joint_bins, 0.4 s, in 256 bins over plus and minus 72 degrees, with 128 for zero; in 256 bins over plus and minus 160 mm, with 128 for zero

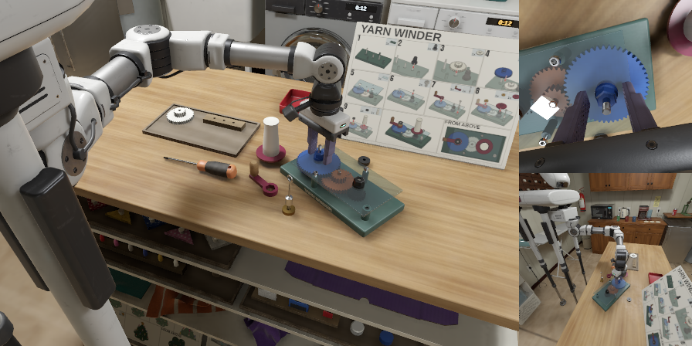R joints -15 88 92 95 92 88 131, 694 -290 888, 0 0 -100, 51 86 0, 40. Torso joints 657. Base. Camera -60 -451 1470, 71 29 -64, 37 -93 -1

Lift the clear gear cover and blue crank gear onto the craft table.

128 128 128 128 128 129 128 35 128 128 128 128
